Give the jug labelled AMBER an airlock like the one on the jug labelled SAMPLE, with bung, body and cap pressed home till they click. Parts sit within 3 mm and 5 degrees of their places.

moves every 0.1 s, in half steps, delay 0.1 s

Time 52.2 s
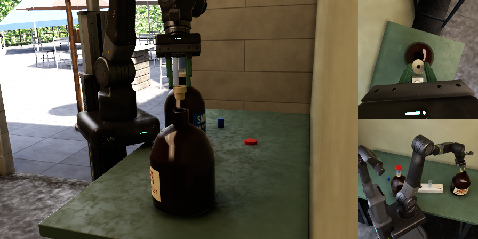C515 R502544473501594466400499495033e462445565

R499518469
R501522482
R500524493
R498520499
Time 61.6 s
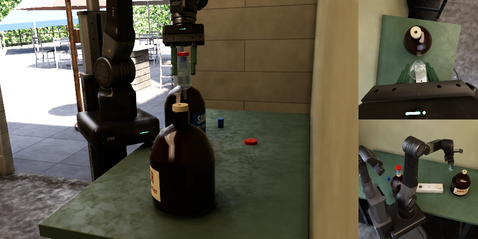C515 R504537494497595469400500509039e455441579

R492474403500486500500
R492486412497486501500
R493498429497490501500
R494504455498494499500
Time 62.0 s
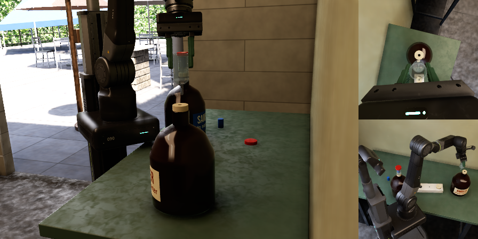C515 R502531474500595469400500499039e460444568

R497504477498496499500
R498500492
hold
hold
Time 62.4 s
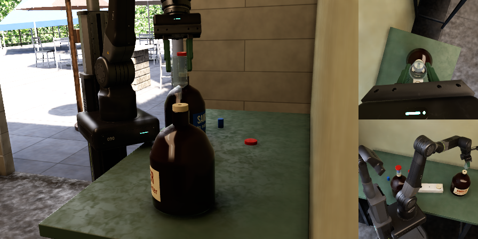C515 R502532467501595468400500495039e461446564

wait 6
R498498503
hold
hold
hold
hold
R499500502
R499508502
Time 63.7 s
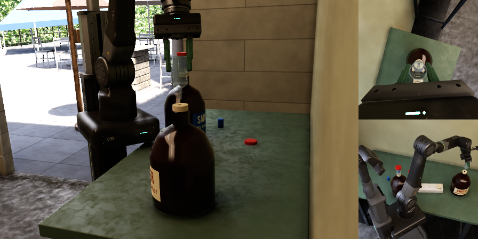C515 R502532467501595468400500495039e461446564

R501516503501500498500
R501522503
R499526502
R497526501
